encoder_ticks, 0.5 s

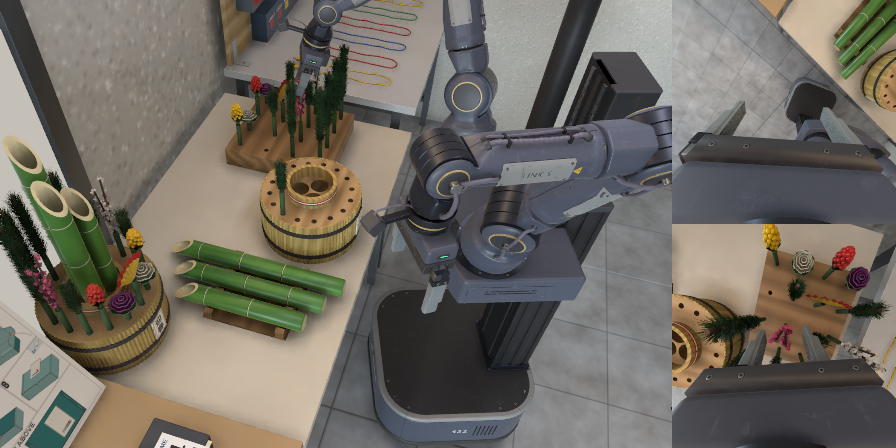R joints 25 14 8 107 -24 38 -4, 463 -358 247, 31 0 -95, 0 -100 0, 51. L joints -23 -15 -31 95 -28 93 5, 296 403 433, 3 1 -100, 26 -97 0, 110. Torso joints 525. Base. Camera 465 936 1142, -6 -67 -74, -100 5 3
2328,2205,2142,3263,1776,2484,1998,51,1782,1881,1692,3128,1732,3101,2101,110,525,0,0,2048

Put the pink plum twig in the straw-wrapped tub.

2324,2206,2138,3267,1767,2477,2012,25,1782,1881,1692,3128,1732,3101,2101,110,525,0,0,2048
